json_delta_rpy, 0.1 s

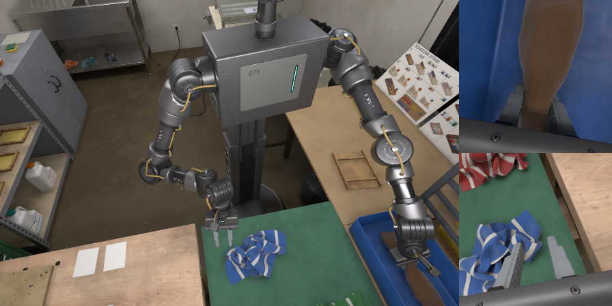R 428 -270 990, 47 -12 -88, -24 -97 0, 34. L 677 362 878, 24 33 -91, -11 -93 -36, 31. Base. Camera 737 -310 1864, -61 16 -77, 29 95 -4

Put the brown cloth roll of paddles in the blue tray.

{"left": {"position": {"x": -0.3, "y": -3.2, "z": -2.6}, "rotation": {"roll": -0.8, "pitch": 0.4, "yaw": 0.1}, "grip": 0.23}}
